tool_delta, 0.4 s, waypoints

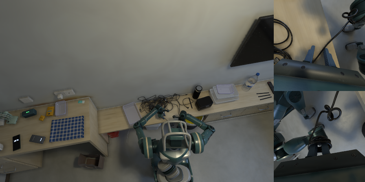R 324 1942 636, -15 88 -45, 23 47 85, 14. L 178 1982 795, 32 94 -12, -35 0 -94, 31. Base. Camera 1998, -6 86 50, 100 7 0

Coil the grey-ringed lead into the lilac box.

R581416486539539477486 L500500500499503506483 B500500500
